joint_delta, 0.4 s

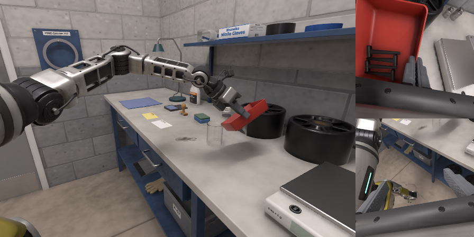R joints 78 35 -27 120 -60 88 -3, 288 -47 1266, -11 81 -58, 99 13 -1, 110. L joints -22 108 8 84 -87 29 39, 539 573 1077, 75 16 -65, 41 -87 26, 2. Torso joints 434. Camera 480 -103 1287, -25 91 -33, 96 26 -2

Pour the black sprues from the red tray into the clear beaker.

R500501500501500500500500 L649356492490523547329498
